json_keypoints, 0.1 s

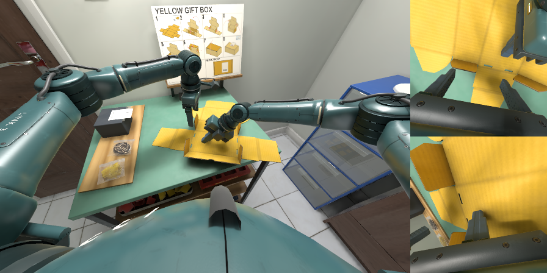R 496 48 775, 5 60 -80, -4 -80 -60, 0. L 559 102 855, 3 0 -100, -100 6 -3, 92. Base. Head 6 47. Camera 106 7 1217, 68 7 -73, 10 -100 0
{"right": {"points": [489.7, -23.9, 871.1, 496.4, 56.2, 781.4, 495.5, 40.2, 769.4]}, "left": {"points": [555.7, 101.9, 975.3, 503.1, 105.2, 853.8, 614.9, 98.4, 856.9]}, "base": [0.0, 0.0, 0.000], "head": [0.100, 0.822]}

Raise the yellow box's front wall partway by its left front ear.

{"right": {"points": [489.9, -21.9, 853.9, 494.7, 58.3, 763.9, 493.6, 38.1, 749.2]}, "left": {"points": [579.3, 99.8, 962.2, 529.2, 103.8, 839.7, 640.9, 96.9, 845.0]}, "base": [0.0, -0.1, 0.000]}
